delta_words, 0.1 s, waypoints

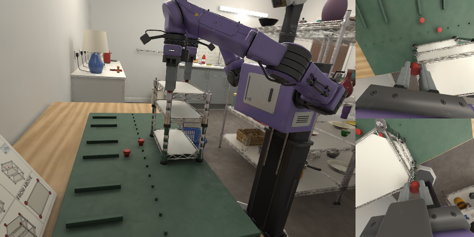R 53 118 943, 0 100 0, 0 0 100, 24. L -11 119 674, -1 100 0, 10 0 100, 24. Base. Camera 407, 3 32 95, 100 -10 0

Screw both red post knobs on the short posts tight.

R down 1 cw 3 close 24 L up 1 away 1 cw 3 close 24 B500500500
